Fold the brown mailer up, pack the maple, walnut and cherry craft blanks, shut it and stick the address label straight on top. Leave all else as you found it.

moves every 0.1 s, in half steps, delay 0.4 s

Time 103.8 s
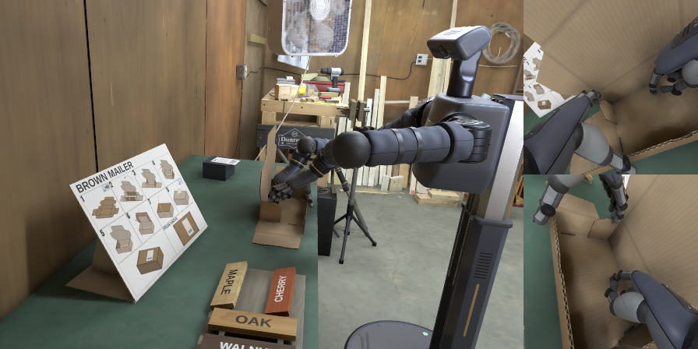C518 R531635601507600505418508443000t533578594i529610622m505540564r490538559l478537555e609595660 L534621560498600500600502497096t525509624i521371607m504370608r488369605l470376584e554552481

Lt511498500
Lt508498500m500507504
L497516500t500498501m500508504
Ri498473505 L498518501t493498501
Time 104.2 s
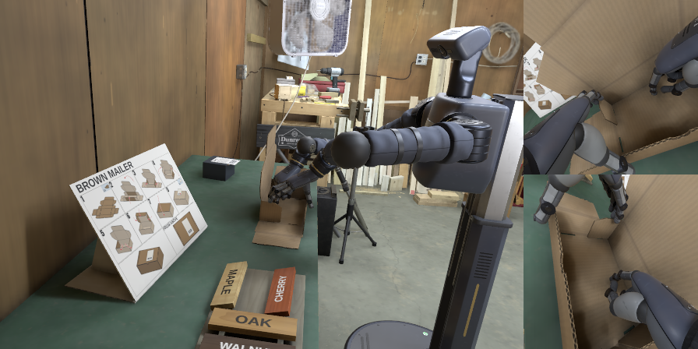C518 R531635601507600505418508443000t533578594i529610622m505540564r490538559l478537555e609595660 L533621560497600500600503497096t524512623i521371607m504370608r488369605l470376584e554552481

Ri498472505 L498520501
R513532510 L500522500
R513502510 L499522498
R515466508 L499522498
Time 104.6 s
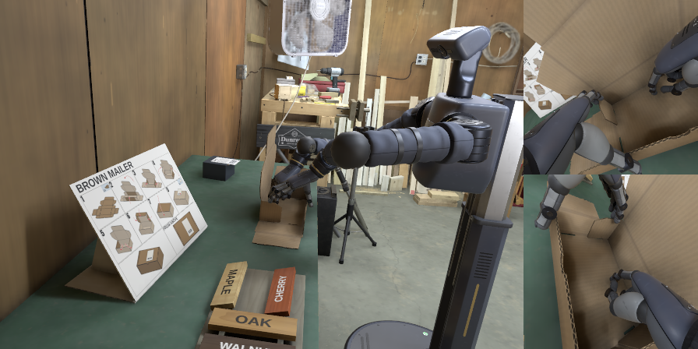C518 R531635601507600505418509443000t533578594i529610621m505540564r490538559l478537555e609595660 L533621560497600500600503497096t530511623i521371607m505370608r488369605l470376584e554552481

R510428505i498478502 L499522498t498499501
R501396502i500507500e467450507 L500522497t496498501
R501390502502500496500i501517498e468446509 Lt495498501
R504394507500502497500i501519497 L500522497t494499500
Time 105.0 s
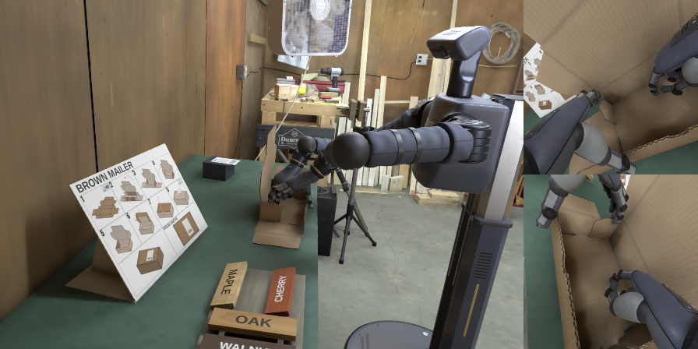C518 R533633602511599507419513443000t533578594i528591625m505540564r490538559l478537555e608593661 L534622560496600500600504497096t524510623i521371607m504369607r488369605l470376584e554553482

R512408524497508500500i501514497 Lt493499500
R520424548493514504500i501511497 Lm500509506
R531452573488522505500
R538476594485528507500
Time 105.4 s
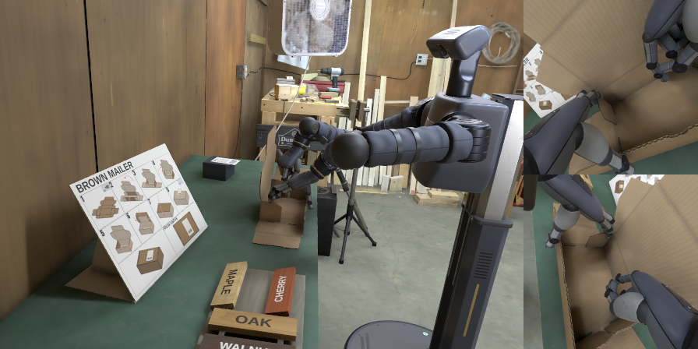C518 R534611602513599509419516444000t533577594i528596625m505540564r490538559l478537555e603583663 L534622560495600500600505497096t520510624i521371607m504369607r488369605l470376584e554553482

R541492602484530509500
R542500604485530507500
R542502601485530507500
R542504601484530509500
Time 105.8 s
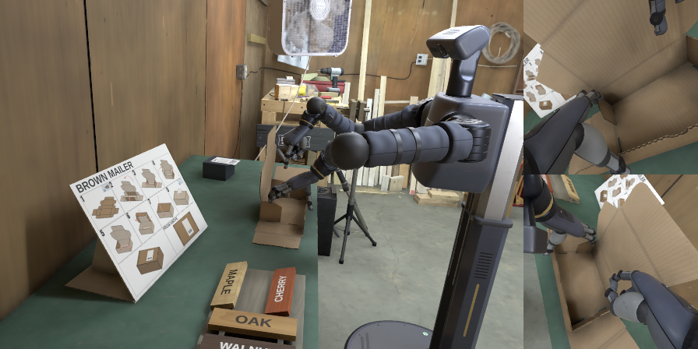C518 R540597614510599501412510454000t533578594i529609622m505540564r490538559l478537555e614580674 L534622560495600501600505497096t514509624i521371607m504369607r488369605l470376584e554553482

R541512599482530507500
R537522595480530507500
R529544580477528504500
R521564561473526502500
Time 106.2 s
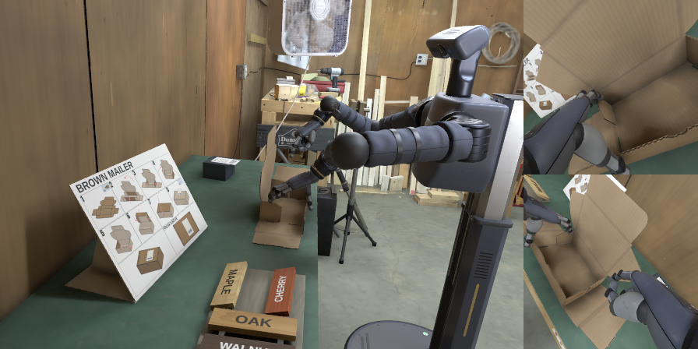C518 R550596636502599488403499475000t533578594i529610621m505540564r490538559l478537555e640575687 L534622560495600500600505497096t514509624i521371607m503369607r488369605l470376584e554553482

R511584538470522499500
R503592516470518499500e517498498
R497586490472512501500
R492568472477508501500
